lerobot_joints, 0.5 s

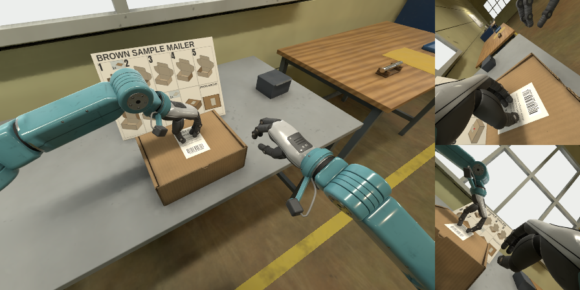R joints 17 37 -27 138 10 -45 29, 478 -106 997, 60 34 -72, 63 35 69, 14, tips 15 32 124, 21 62 125, 4 62 125. L joints 76 35 -70 98 64 -63 13, 552 88 939, 2 1 -100, -69 73 -1, 24, tips 15 -28 124, 21 -66 125, 4 -67 125. Torso joints 289. Base. Head 0 48. Camera 154 0 1342, 67 0 -74, 0 -100 0
{"right_j1.pos": 16.7, "right_j2.pos": 36.7, "right_j3.pos": -27.1, "right_j4.pos": 138.0, "right_j5.pos": 10.0, "right_j6.pos": -45.1, "right_j7.pos": 28.7, "right_grip.pos": 15, "right_thumb_x.pos": 14.5, "right_thumb_y.pos": 32.2, "right_thumb_z.pos": 124.0, "right_index_x.pos": 21.4, "right_index_y.pos": 61.5, "right_index_z.pos": 125.2, "right_middle_x.pos": 3.9, "right_middle_y.pos": 61.7, "right_middle_z.pos": 125.0, "left_j1.pos": 76.3, "left_j2.pos": 35.2, "left_j3.pos": -70.3, "left_j4.pos": 97.9, "left_j5.pos": 63.8, "left_j6.pos": -62.5, "left_j7.pos": 12.8, "left_grip.pos": 25, "left_thumb_x.pos": 15.3, "left_thumb_y.pos": -27.6, "left_thumb_z.pos": 124.1, "left_index_x.pos": 21.2, "left_index_y.pos": -66.2, "left_index_z.pos": 125.2, "left_middle_x.pos": 4.1, "left_middle_y.pos": -66.6, "left_middle_z.pos": 125.2, "t1.pos": 288.9, "forward.pos": 0.0, "left.pos": 0.0, "turn_left.pos": 0.0, "pan.pos": 0.1, "tilt.pos": 48.1}

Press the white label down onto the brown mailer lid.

{"right_j1.pos": 16.7, "right_j2.pos": 36.7, "right_j3.pos": -27.1, "right_j4.pos": 138.0, "right_j5.pos": 10.0, "right_j6.pos": -45.1, "right_j7.pos": 28.7, "right_grip.pos": 15, "right_thumb_x.pos": 14.1, "right_thumb_y.pos": 32.2, "right_thumb_z.pos": 124.1, "right_index_x.pos": 21.4, "right_index_y.pos": 61.6, "right_index_z.pos": 125.1, "right_middle_x.pos": 3.9, "right_middle_y.pos": 61.0, "right_middle_z.pos": 125.0, "left_j1.pos": 74.8, "left_j2.pos": 35.3, "left_j3.pos": -70.8, "left_j4.pos": 103.4, "left_j5.pos": 59.9, "left_j6.pos": -63.6, "left_j7.pos": 18.3, "left_grip.pos": 25, "left_thumb_x.pos": 15.4, "left_thumb_y.pos": -27.5, "left_thumb_z.pos": 124.2, "left_index_x.pos": 21.2, "left_index_y.pos": -65.7, "left_index_z.pos": 125.3, "left_middle_x.pos": 4.1, "left_middle_y.pos": -66.4, "left_middle_z.pos": 125.1, "t1.pos": 289.0, "forward.pos": 0.1, "left.pos": -0.1, "turn_left.pos": 0.0, "pan.pos": 0.1, "tilt.pos": 48.1}
